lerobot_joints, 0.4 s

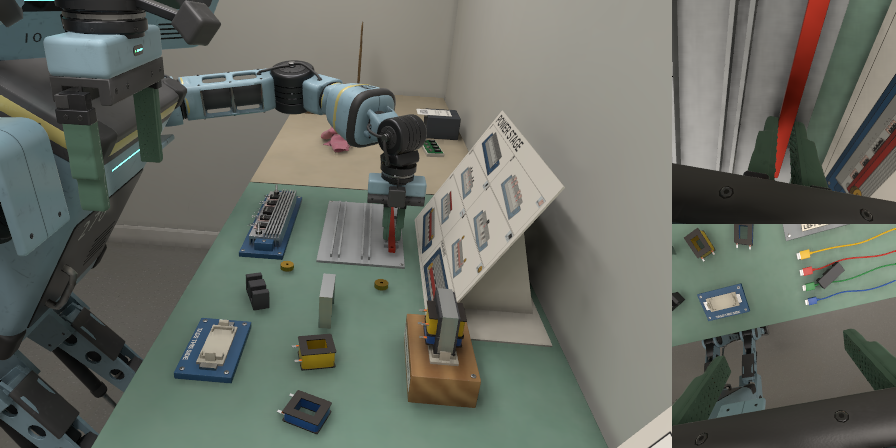R joints 34 126 30 105 -44 107 -149, 339 -382 343, 0 0 -100, 0 -100 0, 110. L joints 128 24 -104 71 -80 83 -44, 621 163 28, 0 0 -100, 100 0 0, 13. Torso joints 362. Base. Camera 557 -830 523, -5 90 -44, 100 7 5
{"right_j1.pos": 34.3, "right_j2.pos": 125.6, "right_j3.pos": 30.1, "right_j4.pos": 105.5, "right_j5.pos": -44.2, "right_j6.pos": 107.2, "right_j7.pos": -148.5, "right_grip.pos": 100, "left_j1.pos": 128.3, "left_j2.pos": 24.1, "left_j3.pos": -103.5, "left_j4.pos": 71.3, "left_j5.pos": -79.9, "left_j6.pos": 82.7, "left_j7.pos": -44.2, "left_grip.pos": 12, "t1.pos": 361.7, "forward.pos": 0.0, "left.pos": 0.0, "turn_left.pos": 0.0}

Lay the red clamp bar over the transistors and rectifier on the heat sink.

{"right_j1.pos": 34.4, "right_j2.pos": 125.6, "right_j3.pos": 30.2, "right_j4.pos": 105.5, "right_j5.pos": -44.2, "right_j6.pos": 107.2, "right_j7.pos": -148.5, "right_grip.pos": 100, "left_j1.pos": 132.0, "left_j2.pos": 28.3, "left_j3.pos": -102.3, "left_j4.pos": 81.3, "left_j5.pos": -79.0, "left_j6.pos": 84.9, "left_j7.pos": -38.5, "left_grip.pos": 7, "t1.pos": 361.8, "forward.pos": 0.0, "left.pos": 0.0, "turn_left.pos": 0.0}
